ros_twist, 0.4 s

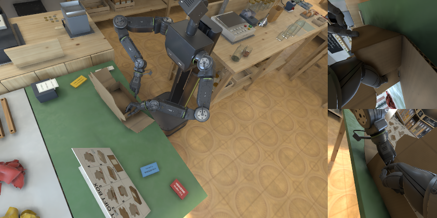R 439 -1 68, 11 8 -99, 77 62 14, 0, tips 28 66 79, 24 91 102, 4 34 53, -8 32 49, -18 31 46. L 569 111 48, 85 11 -51, -7 99 9, 0, tips 11 -31 104, 19 -42 104, 7 -40 105, -11 -38 102, -24 -40 92. Base. Camera 842 604 1036, -42 -34 -84, -79 59 16

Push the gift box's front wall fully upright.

right_twist: {linear: {x: -0.083, y: -0.044, z: 0.007}, angular: {x: -0.01, y: 0.01, z: 0.07}}
right_gripper: {position: 0.000}
right_thumb: {thumb_x: 0.000, thumb_y: 0.000, thumb_z: 0.000}
right_index: {index_x: 0.000, index_y: 0.000, index_z: -0.003}
right_middle: {middle_x: 0.000, middle_y: 0.000, middle_z: 0.000}
right_ring: {ring_x: 0.000, ring_y: 0.000, ring_z: 0.000}
right_little: {little_x: 0.000, little_y: 0.000, little_z: 0.000}
left_twist: {linear: {x: 0.000, y: 0.000, z: 0.000}, angular: {x: 0.00, y: 0.00, z: 0.00}}
left_gripper: {position: 0.001}
left_thumb: {thumb_x: 0.000, thumb_y: 0.000, thumb_z: 0.000}
left_index: {index_x: 0.000, index_y: 0.000, index_z: 0.000}
left_middle: {middle_x: 0.000, middle_y: 0.000, middle_z: 0.000}
left_ring: {ring_x: 0.000, ring_y: 0.000, ring_z: 0.000}
left_little: {little_x: 0.000, little_y: 0.000, little_z: 0.000}
cmd_vel: {linear: {x: 0.000, y: 0.000}, angular: {z: 0.000}}
